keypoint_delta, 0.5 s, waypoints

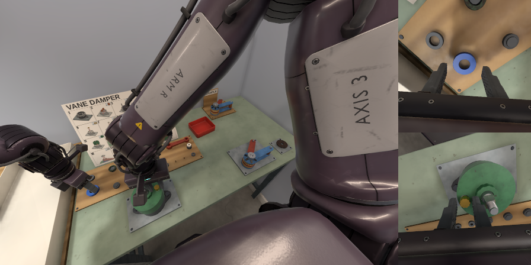R -144 451 177, 0 100 0, -96 0 -29, 25. L -438 528 205, 1 100 0, 95 0 -32, 57. Base. Camera 572, 0 72 69, 100 0 0

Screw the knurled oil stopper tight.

R500501500476499495525499506 L500500500 B500500500
